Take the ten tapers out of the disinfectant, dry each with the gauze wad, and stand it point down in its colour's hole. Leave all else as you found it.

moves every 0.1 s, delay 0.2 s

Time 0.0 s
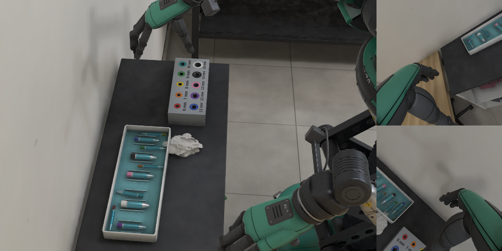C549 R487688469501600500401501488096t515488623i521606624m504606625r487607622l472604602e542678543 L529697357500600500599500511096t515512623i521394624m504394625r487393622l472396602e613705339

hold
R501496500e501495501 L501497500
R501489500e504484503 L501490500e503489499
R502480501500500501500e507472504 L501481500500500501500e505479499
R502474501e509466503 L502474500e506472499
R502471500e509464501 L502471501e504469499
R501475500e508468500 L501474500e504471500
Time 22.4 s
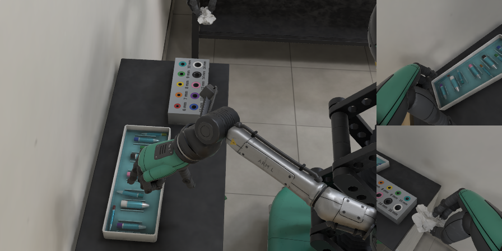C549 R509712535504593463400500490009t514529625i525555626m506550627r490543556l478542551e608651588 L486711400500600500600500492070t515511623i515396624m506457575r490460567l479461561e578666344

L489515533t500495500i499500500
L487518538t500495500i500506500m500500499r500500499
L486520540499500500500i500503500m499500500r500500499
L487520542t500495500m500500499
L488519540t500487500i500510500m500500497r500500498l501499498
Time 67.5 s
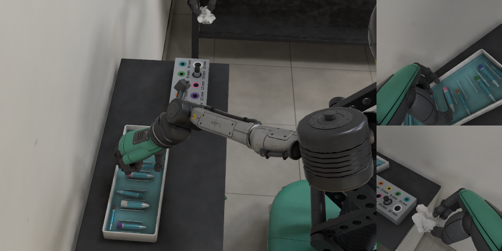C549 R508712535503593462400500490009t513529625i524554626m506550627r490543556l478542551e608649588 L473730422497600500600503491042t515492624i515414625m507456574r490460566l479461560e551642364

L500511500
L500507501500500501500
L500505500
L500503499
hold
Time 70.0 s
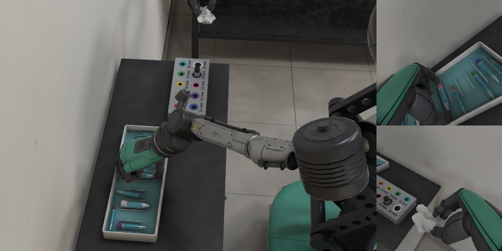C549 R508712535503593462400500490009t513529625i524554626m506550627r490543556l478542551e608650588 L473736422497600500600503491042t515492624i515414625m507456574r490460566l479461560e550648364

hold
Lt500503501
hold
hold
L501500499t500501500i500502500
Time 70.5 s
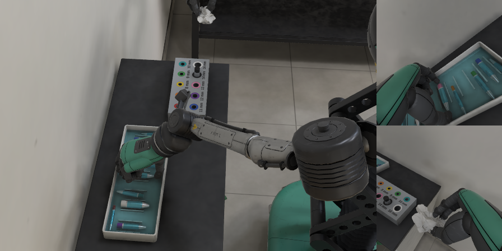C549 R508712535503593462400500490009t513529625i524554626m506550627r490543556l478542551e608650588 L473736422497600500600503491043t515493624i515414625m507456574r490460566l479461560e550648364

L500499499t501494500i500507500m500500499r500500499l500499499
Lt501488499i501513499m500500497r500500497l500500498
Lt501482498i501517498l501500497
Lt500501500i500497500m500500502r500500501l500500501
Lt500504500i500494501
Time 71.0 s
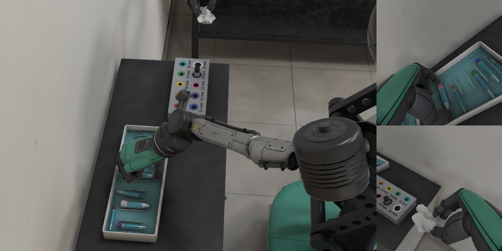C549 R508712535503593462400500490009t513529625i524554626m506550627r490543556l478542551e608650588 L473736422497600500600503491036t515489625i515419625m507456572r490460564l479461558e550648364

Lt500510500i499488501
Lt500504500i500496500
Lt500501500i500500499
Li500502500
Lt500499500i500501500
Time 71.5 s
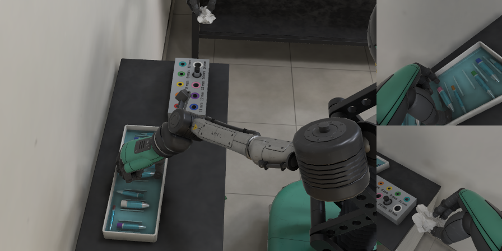C549 R508712535503593462400500490009t513529625i524554626m506550627r490543556l478542551e608650588 L473736422497600500600503491041t515491624i515414626m507456575r490460566l478461560e551648364

hold
L500500500
hold
L499501500
hold
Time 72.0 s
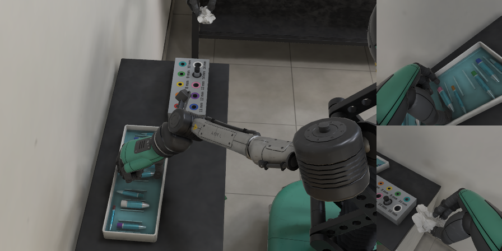C549 R508712535503593462400500490009t513529625i524554626m506550627r490543556l478542551e608650588 L473736422497600500600503491040t515491624i515416625m507456575r490460566l478461560e551648364

L500501500
hold
hold
L500501500
hold
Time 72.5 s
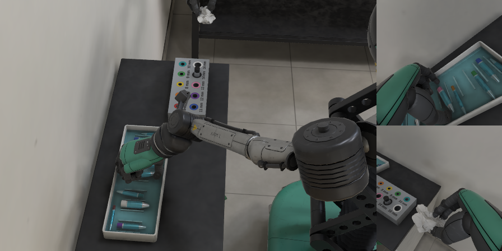C549 R508712535503593462400500490009t513529625i524554626m506550627r490543556l478542551e608650588 L473737422497600500600503491040t515491624i515416625m507456575r490460566l478461560e550648364

L500500500
hold
hold
hold
hold
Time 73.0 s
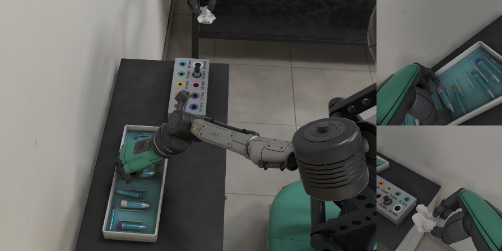C549 R508712535503593462400500490009t513529625i524554626m506550627r490543556l478542551e608650588 L473737422497600500600503491040t515491624i515416625m507456575r490460566l478461560e550648364

hold
hold
Lt500496500i500505500
hold
Lt500496500i500505500
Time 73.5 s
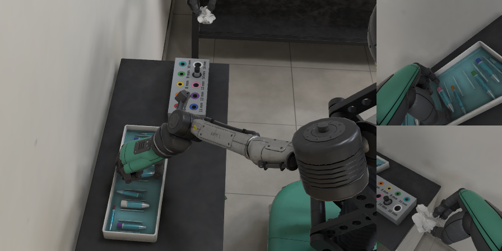C549 R508712535503593462400500490009t513529625i524554626m506550627r490543556l478542551e608650588 L473737422497600500600503491040t515491624i515416625m507456575r490460566l478461560e550648364

Lt500496500i500505500
L500500500t500496500i500505500
Lt500496500i500505500
Lt500495500i500505500
Li500500499
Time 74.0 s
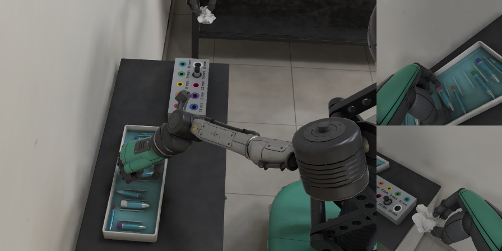C549 R509712535503593462400500490009t513529625i524554626m506550627r490543556l478542551e608650588 L473737422497600500600503491032t515487624i515424625m507456575r490460566l478461560e550648364

Lt501495500i500499500
Lt501495500
Lt501495500
Lt501494500
hold
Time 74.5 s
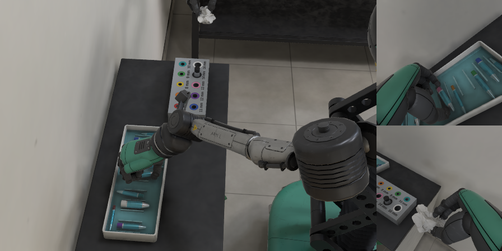C549 R509712535503593462400500490009t513529625i524554626m506550627r490543556l478542551e608650588 L473737422497600500600503491029t514484625i515424626m507456575r490460566l478461560e550648364

Lt501494500
Lt501494500
hold
Lt501493500
hold
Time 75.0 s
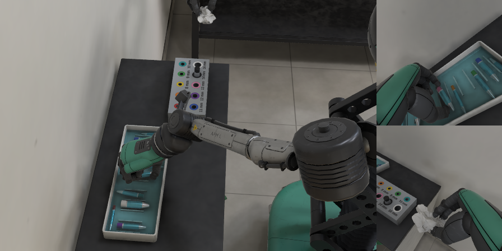C549 R509712535503593462400500490009t513529625i524554626m506550627r490543556l478542551e608650588 L473737422497600500600503491027t514482625i515424626m507456575r490460566l478461560e550648364

Lt501493499
Lt501492499
Lt501492499
hold
hold
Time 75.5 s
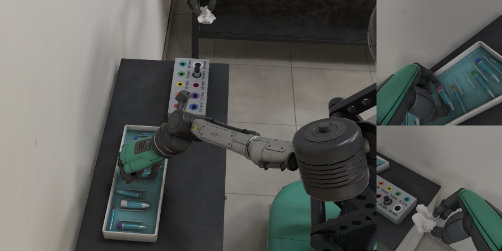C549 R509712535503593462400500490009t513529625i524554626m506550627r490543556l478542551e608650588 L473737422497600500600503491024t513479625i515423626m507456575r490460566l478461560e550648364

Lt502494500
hold
Lt502493500
Lt502492499
Lt502491499
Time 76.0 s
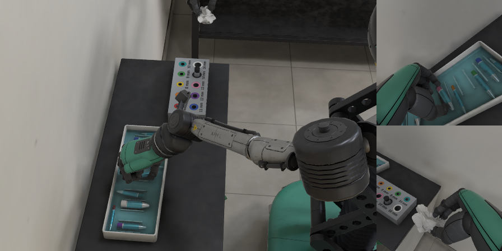C549 R509712535503593462400500490009t513529625i524554626m506550627r490543556l478542551e608650588 L473737422497600500600503491023t513477625i515423626m507456575r490460566l478461560e550648364

hold
hold
Lt503492499i500501500
Lt503492499
hold
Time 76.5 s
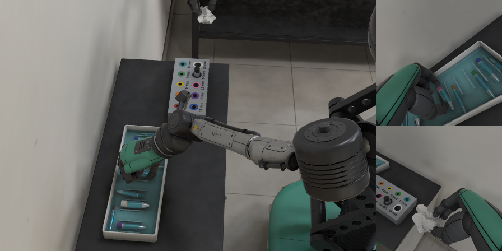C549 R509712535503593462400500490009t513529625i524554626m506550627r490543556l478542551e608650588 L473737422497600500600503491021t512475625i515423626m507456575r490460566l478461560e550648364

Lt503492499
hold
Lt503496499i501503500
Lt503491498i501508499m500500498r500500499l501500499
Lt503488497i501511498m500500497r500500497l501500497
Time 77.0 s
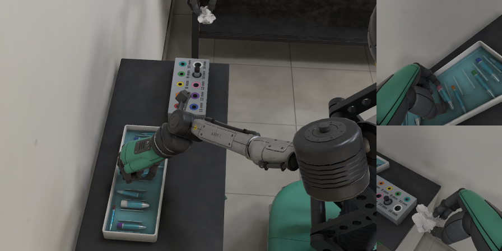C549 R509712535503593462400500490009t513529625i524554626m506550627r490543556l478542551e608650588 L473737422497600500600503491020t512474625i515422626m507456575r490460566l478461560e550648364

Lm500500497
Lm500500497r500500497l501500497
Lm500500497r500500497l501500498
Lm500500497l500500498
Lm500500497r500500497l500500498
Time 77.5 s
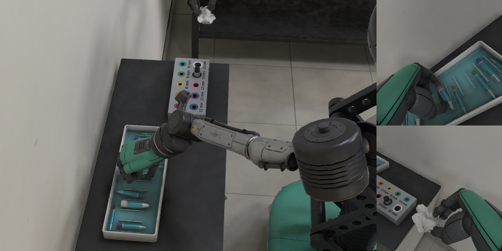C549 R508712535503593462400500490009t513529625i524554626m506550627r490543556l478542551e608650588 L473737422497600500600503491018t512472624i515424625m507456571r490460562l479461556e550648364

hold
Lm500500497r500499497l500499498
hold
Lm500500497l500500498
Lt504493498i501506499m500500499l501500500
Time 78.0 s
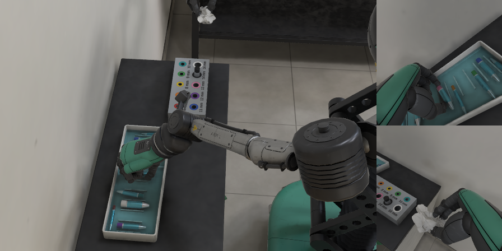C549 R509712535503593462400500490009t513529625i524554626m506550627r490543556l478542551e608650588 L473737422497600500600503491017t512472624i515424625m507456566r490460558l479460553e550648364

Lt503505500i500499500m500501504r500500503l500500503
Lt503517500i500492500m500500506r500501504l500501504
L500499501t503520500i500490500m500500506r500501507l500501506
Lt503520500m499500506
Lr499499503
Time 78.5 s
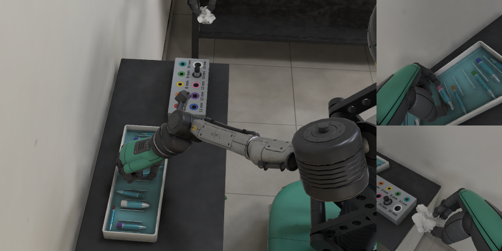C549 R508712535503593462400500490009t513529625i524554626m506550627r490543556l478542551e608650588 L473737422497600500600503491028t513481624i515419625m507456569r491460561l478461555e550648364

Lt500503500r500500502l500500501
L500500499r500500501
hold
Li499497500
L500499499
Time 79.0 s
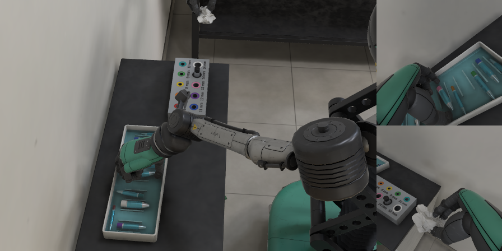C549 R508712535503593462400500490009t513529625i524554626m506550627r490543556l478542551e608650588 L473737422497600500600503491042t516493624i515415625m506457574r490460566l478461559e550648364

L500498499i499496500
L500497500
L500496500
L500496500
L500497500t500499500i501500500
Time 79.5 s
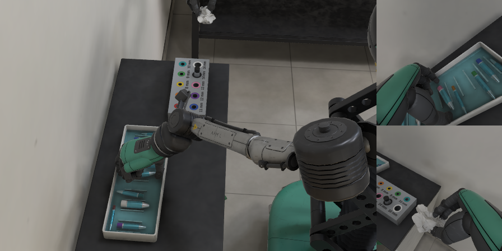C549 R508712535503593462400500490009t513529625i524554626m506550627r490543556l478542551e608650588 L473736422497600500600503491044t515494624i515412625m506457574r490460566l478461559e551648364

L500496500i501502500
L500496500
L500495501500499500500
L501493501500497499500
L501491502500495498500
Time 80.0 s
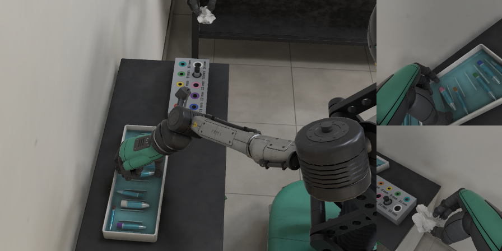C549 R508712535503593462400500490009t513529625i524554626m506550627r490543556l478542551e608650588 L473734422497600500600503491043t515493624i515413625m506457574r490460566l478461559e551647363

L501490502499494498500
L501490502500495498500
L501491502500496499500
L501494501500497499500
hold
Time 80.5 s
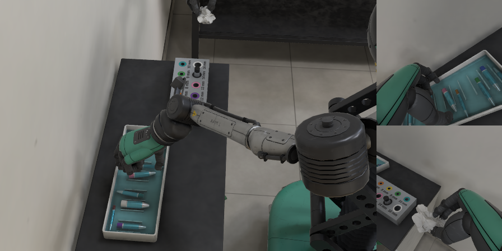C549 R508712535503593462400500490009t513529625i524554626m506550627r490543556l478542551e608650588 L473729423499600500600501499043t515493624i515413625m506457574r490460566l478461559e550645364

hold
Lt499503500i501500500
Lt498503501i503508500
Lt498503501i503507500
Lt499504501i503506501
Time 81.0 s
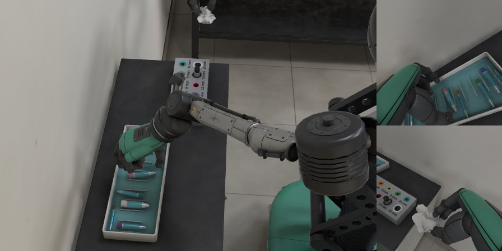C549 R508712535503593462400500490009t513529625i524554626m506550627r490543556l478542551e608650588 L474728423500600500600500501045t515495624i516413625m506457574r490460566l478461559e550645364

Lt499507500i503504501
Lt499508499i502505500
Lt499510498i502506500
Lt499509498i501506500
Li500505500
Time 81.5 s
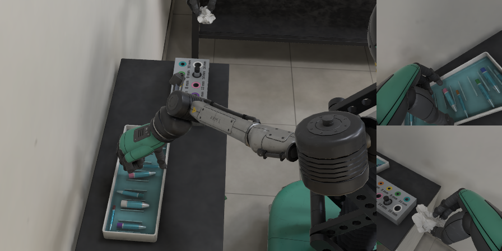C549 R508712535503593462400500490009t513529625i524554626m506550627r490543556l478542551e608650588 L474729423500600500600500501049t512504625i521424626m506457574r490460566l478461559e550645364

Li500505500
Li500506500
Li500506499
hold
Lt500504499i500504500
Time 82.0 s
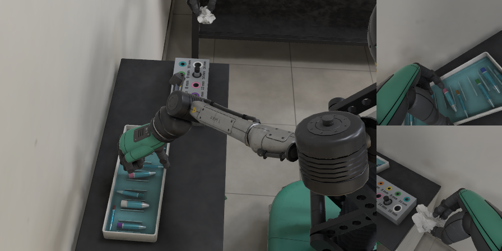C549 R508712535503593462400500490009t513529625i524554626m506550627r490543556l478542551e608650588 L474729423500600500600500501052t512511623i521433626m506457574r490460566l478461559e550645364

Lt499504498i500503500
Li500503500
Li500503500
Lt501501500i500503500
Lt501500500i500503500
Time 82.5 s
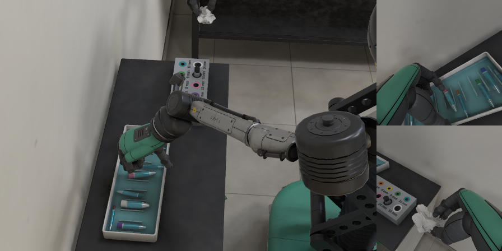C549 R508712535503593462400500490009t513529625i524554626m506550627r490543556l478542551e608650588 L474729423500600500600500501052t511515621i521438625m506457574r490460566l478461559e550645364

Li500503500
Lt499500500i500503500
Lt499500500i500503500
hold
Lt500501500
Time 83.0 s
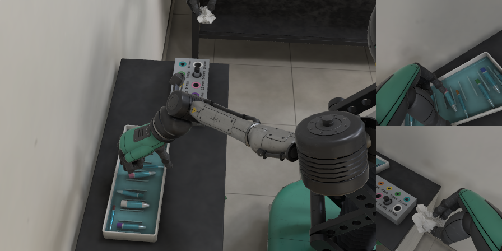C549 R508712535503593462400500490009t513529625i524554626m506550627r490543556l478542551e608650588 L474729423500600500600500501051t511515621i521443626m506457574r490460566l478461559e550645364

Lt500501500
hold
Lt500501500
Lt500503499
hold
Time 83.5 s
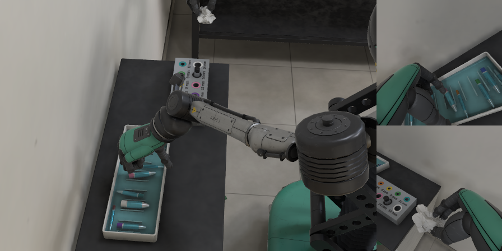C549 R508712535503593462400500490009t513529625i524554626m506550627r490543556l478542551e608650588 L474729423500600500600500501050t511516621i521444626m506457574r490460566l478461559e550645364

hold
hold
hold
hold
hold
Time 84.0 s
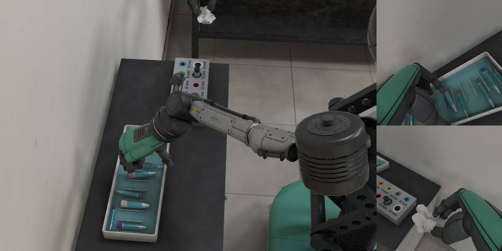C549 R508712535503593462400500490009t513529625i524554626m506550627r490543556l478542551e608650588 L474729423500600500600500501053t511519620i521444626m506457574r490460566l478461559e550645364

hold
hold
L498500499500497501500
L495501498500493502500
L493501497500490503500
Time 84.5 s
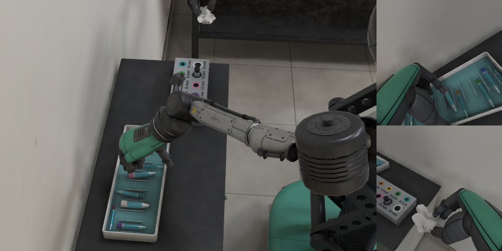C549 R508712535503593462400500490009t513529625i524554626m506550627r490543556l478542551e608650588 L474729423500600500600500502053t511519620i521444626m506457574r490460566l478461559e550645364

L492501497500488504500
L491501496500488504500
L492502496500488504500
L494504498500491503500e495501508
L496506499500495502500
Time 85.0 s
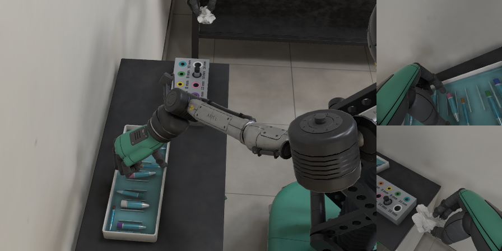C549 R508712535503593462400500490009t513529625i524554626m506550627r490543556l478542551e608650588 L469729421494600499598506520053t511519620i521444626m506457574r490460566l478461559e548647367

L498507499500498501500
L500507500
L501507500
L501506499
L500503499
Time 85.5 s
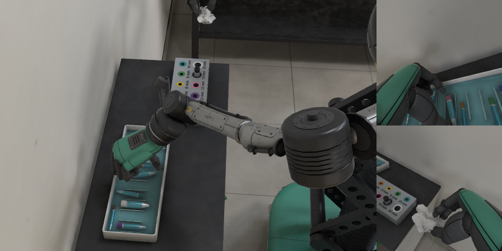C549 R508712535503593462400500490009t513529625i524554626m506550627r490543556l478542551e608650588 L468733421491600499596508527053t511519620i521444626m506457574r490460566l478461559e547648370

hold
hold
hold
L500501501
L500503501
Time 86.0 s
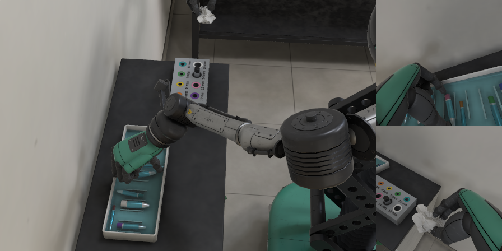C549 R508712535503593462400500490009t513529625i524554626m506550627r490543556l478542551e608650588 L468734421492600499596508527053t511519620i521444626m506457574r490460566l478461559e547649370

L500504501499499501500
L500504500
L500504500500500500500
L500504500
L500503501
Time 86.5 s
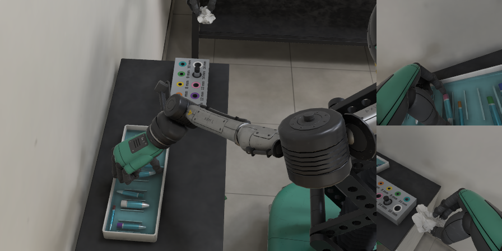C549 R508712535503593462400500490009t513529625i524554626m506550627r490543556l478542551e608650588 L468735421491600498596510528053t511519620i521444626m506457574r490460566l478461559e546650371

L500502500
L500501500
hold
hold
L500501500
